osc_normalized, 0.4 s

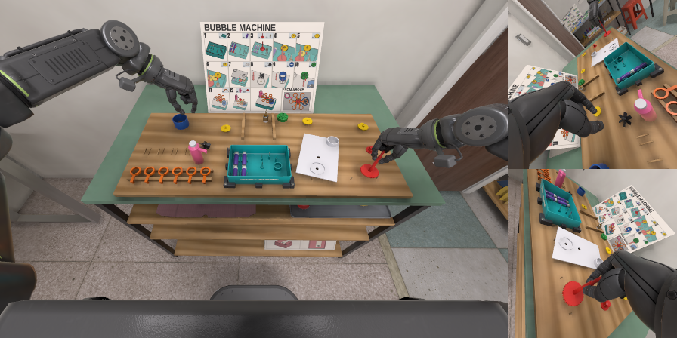R 455 -333 108, 0 0 -100, 74 67 0, 0, tips 12 32 104, 14 48 106, 5 37 57, -8 34 51, -18 34 46. L 588 188 160, 0 0 -100, -22 98 0, 7, tips 12 -25 105, 13 -53 105, 5 -37 62, -8 -34 56, -18 -33 50. Base. Head 0 54. Camera 126 -1 523, 58 0 -82, 0 -100 0

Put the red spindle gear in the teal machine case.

[0.055, 0.550, 0.110, -0.008, 0.004, 0.146, 0.99, 0.000, 0.000, 0.000, 0.000, 0.000, 0.000, 0.000, 0.000, -0.010, 0.001, -0.001, -0.013, -0.002, 0.007, -0.013, 0.000, 0.002, 0.000, 0.000, 0.000, 0.000, 0.82, 0.000, 0.000, 0.000, 0.000, 0.000, 0.000, 0.000, 0.000, 0.000, 0.000, 0.000, 0.000, 0.000, 0.000, 0.000, 0.000, 0.000, 0.000, 0.000, 0.000]
